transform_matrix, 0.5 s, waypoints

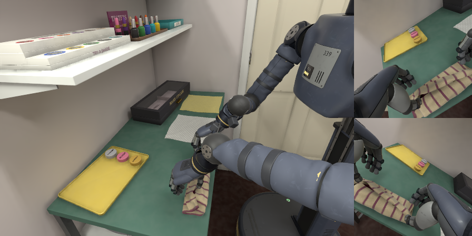R 476 58 535, 5 17 -98, 98 -18 2, 30, tips 15 25 125, 21 69 125, 4 69 125, -13 70 122, -28 72 109. L 532 206 535, -16 -14 -98, -96 26 12, 36, tips 15 -21 124, 21 -72 126, 4 -72 125, -13 -73 121, -28 -75 109. Base. Camera 524 623 1021, 8 -86 -50, -100 -6 -6
right matrix: 0.178 0.983 0.047 0.476 0.969 -0.184 0.168 0.058 0.173 0.016 -0.985 0.535; gripper: 0.030; thumb: 0.015 0.025 0.125; index: 0.021 0.069 0.125; middle: 0.004 0.069 0.125; ring: -0.013 0.070 0.122; little: -0.028 0.072 0.109
left matrix: -0.238 -0.959 -0.155 0.532 -0.956 0.260 -0.137 0.206 0.172 0.116 -0.978 0.535; gripper: 0.036; thumb: 0.015 -0.021 0.124; index: 0.021 -0.072 0.126; middle: 0.004 -0.072 0.125; ring: -0.013 -0.073 0.121; little: -0.028 -0.075 0.109
base: 0.000 0.000 0.000

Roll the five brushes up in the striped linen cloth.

right matrix: 0.178 0.984 0.034 0.471 0.968 -0.181 0.173 0.052 0.177 0.002 -0.984 0.497; ring: -0.012 0.070 0.122
left matrix: -0.237 -0.970 -0.047 0.531 -0.956 0.241 -0.169 0.205 0.175 0.005 -0.984 0.507
